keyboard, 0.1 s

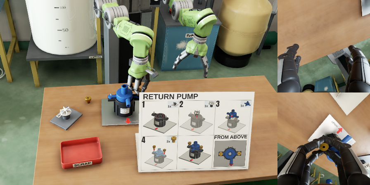R 43 845 993, 0 100 0, -65 0 -76, 0, tips 19 -4 147, 18 7 147, -18 5 147, -18 -6 146. L 287 847 1158, -10 99 -6, -96 -8 26, 126, tips 18 74 147, 18 -74 147, -18 -74 147, -18 74 147. Base. Camera 1833, 3 65 76, 100 -5 0

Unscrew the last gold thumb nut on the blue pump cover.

R> q13
